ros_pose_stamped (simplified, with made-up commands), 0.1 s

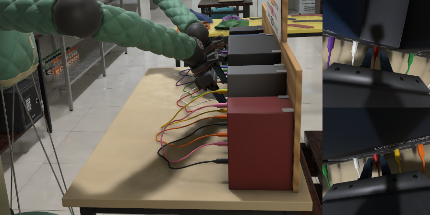R 899 -91 63, 49 0 -87, 1 -100 0, 23. L 897 189 62, 47 0 -88, 0 -100 0, 23. Base. Camera 946 -1605 567, -16 93 -32, 99 15 -7
right_pose: {position: {x: 0.8986, y: -0.0912, z: 0.0626}, orientation: {x: -0.967, y: -0.004, z: -0.253, w: 0.001}}
right_gripper: {position: 0.0228}
left_pose: {position: {x: 0.8968, y: 0.1891, z: 0.0620}, orientation: {x: 0.970, y: 0.000, z: 0.242, w: 0.001}}
left_gripper: {position: 0.0229}
base: {forward: 0.0000, left: 0.0000, turn_left: 0.000}

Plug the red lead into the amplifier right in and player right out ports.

right_pose: {position: {x: 0.8834, y: -0.0917, z: 0.0915}, orientation: {x: -0.966, y: -0.004, z: -0.258, w: 0.002}}
left_pose: {position: {x: 0.8812, y: 0.1887, z: 0.0910}, orientation: {x: 0.968, y: -0.001, z: 0.252, w: 0.000}}
base: {forward: -0.0001, left: 0.0000, turn_left: 0.000}
